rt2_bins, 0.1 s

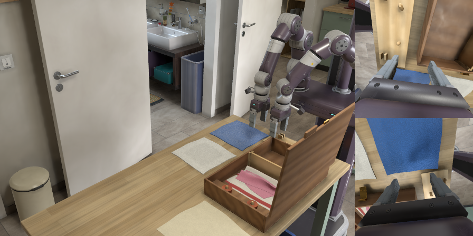R 377 -200 115, 1 0 -100, -100 1 -1, 81. L 379 -86 110, 1 0 -100, 100 -1 1, 78. Base. Camera 1715 617 953, -61 -63 -47, -72 70 0

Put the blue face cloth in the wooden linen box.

0 128 128 128 128 128 128 36 128 128 128 128 128 128 43 128 128 128
